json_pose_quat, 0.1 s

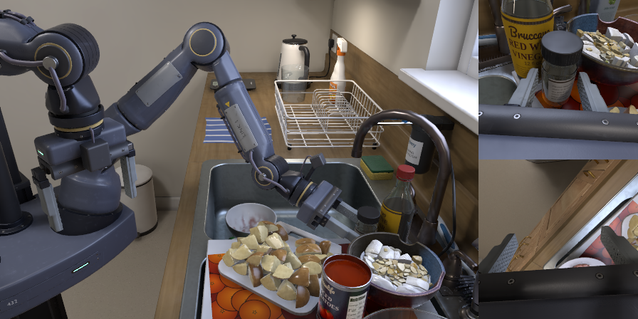R 375 39 406, 0 0 -100, 0 100 0, 110. L 601 473 240, 92 19 -33, 21 -98 0, 51. Camera 877 -165 735, -62 64 -45, 72 70 0
{"right": {"position": [0.375, 0.039, 0.406], "rotation": [0.001, 0.000, -1.000, 0.001], "gripper": 0.110}, "left": {"position": [0.601, 0.473, 0.240], "rotation": [0.059, -0.813, -0.085, -0.574], "gripper": 0.051}}

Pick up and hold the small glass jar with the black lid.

{"right": {"position": [0.375, 0.039, 0.407], "rotation": [0.001, 0.000, -1.000, 0.000]}, "left": {"position": [0.608, 0.474, 0.238], "rotation": [0.060, -0.813, -0.087, -0.573]}}
